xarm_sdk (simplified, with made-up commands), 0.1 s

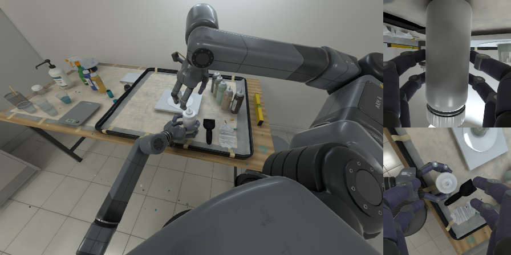R 515 -286 1061, 31 -4 -95, 33 -93 15, 90, tips 22 -55 176, 22 54 176, -22 54 176, -22 -55 175. L 535 -304 863, 34 -88 -34, 93 36 0, 63, tips 22 42 175, 22 -41 175, -22 -37 175, -22 38 175. Camera 116 -42 1403, 54 -35 -76, -54 -84 0
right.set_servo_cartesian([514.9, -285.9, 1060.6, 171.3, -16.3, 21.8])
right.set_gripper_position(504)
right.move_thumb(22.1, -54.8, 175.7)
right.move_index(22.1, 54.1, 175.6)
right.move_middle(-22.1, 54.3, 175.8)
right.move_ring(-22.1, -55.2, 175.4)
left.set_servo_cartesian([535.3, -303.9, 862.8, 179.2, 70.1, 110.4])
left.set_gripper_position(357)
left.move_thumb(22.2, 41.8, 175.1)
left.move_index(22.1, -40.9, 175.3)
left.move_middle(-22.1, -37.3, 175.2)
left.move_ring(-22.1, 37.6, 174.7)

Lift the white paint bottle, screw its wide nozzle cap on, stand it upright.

right.set_servo_cartesian([514.7, -285.8, 1060.8, 171.4, -16.3, 21.7])
right.set_gripper_position(506)
right.move_index(22.1, 53.8, 175.4)
right.move_middle(-22.1, 54.7, 175.8)
right.move_ring(-22.1, -54.8, 175.4)
left.set_servo_cartesian([534.6, -303.5, 861.6, 179.2, 70.0, 110.3])
left.set_gripper_position(273)
left.move_thumb(22.1, 21.3, 169.8)
left.move_index(22.1, -11.5, 168.6)
left.move_middle(-22.1, -11.3, 167.7)
left.move_ring(-22.1, 11.2, 167.3)
